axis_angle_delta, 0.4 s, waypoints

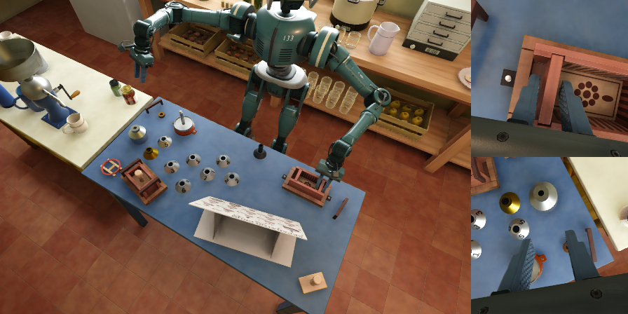R 540 -465 319, 39 -11 -91, -29 -96 -1, 37. L 513 454 63, 44 -1 -90, -2 -100 0, 24. Base. Camera 1164 370 1152, -47 -26 -85, -48 88 0

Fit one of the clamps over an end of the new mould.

right position: 0.0 0.0 0.0
left position: 0.5 3.0 5.2; rotation: 0.00 -0.04 -1.00 2.5; gripper: 3.7
